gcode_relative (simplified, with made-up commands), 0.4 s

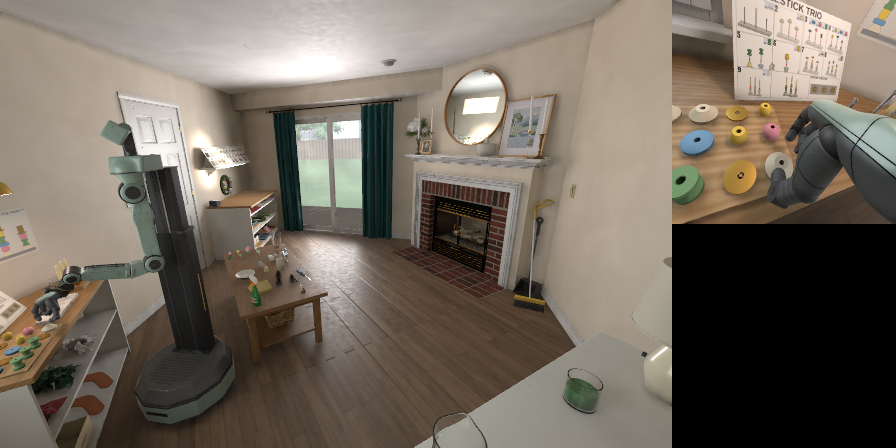R 406 -342 59, 32 -1 -95, -2 -100 0, 33, tips 21 20 133, 21 92 135, 8 52 90, -13 49 80. Base. Camera 1353 1292 853, -94 -16 -29, -15 99 -4

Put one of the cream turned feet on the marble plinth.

G91 G1 X-0.1 Y-0.1 Z-13.4 A0.0 B0.0 C0.0 S33.9
